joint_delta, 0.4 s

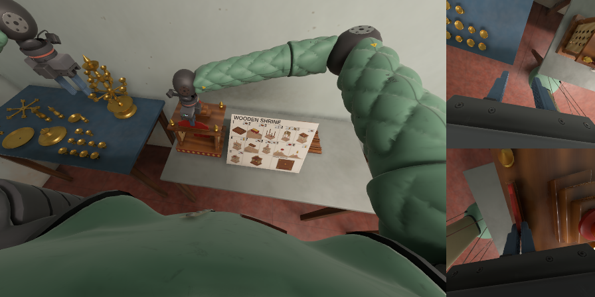R joints 89 7 -103 107 -96 74 11, 566 231 1054, 0 5 -100, 100 0 0, 5. L joints 93 99 -87 124 93 -95 -148, 500 607 1232, 0 0 -100, 10 -99 0, 45. Torso joints 848. Base. Head 9 59. Camera 129 20 1591, 51 8 -86, 16 -99 0

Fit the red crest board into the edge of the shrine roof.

R502494496496503509501495 B500500500
